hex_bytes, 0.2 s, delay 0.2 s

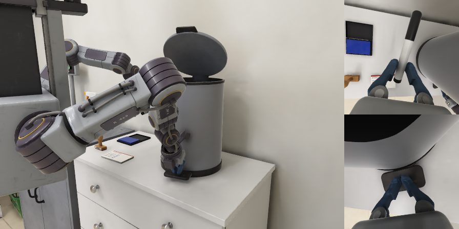R 14 379 790, 18 88 44, 92 0 -39, 0. L -114 218 1076, 32 92 23, 68 -5 -73, 15. Base. Camera 420, 0 22 98, 100 1 0

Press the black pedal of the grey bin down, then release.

7EF800825800800800FFF8568C95E273E886946FF4800800800
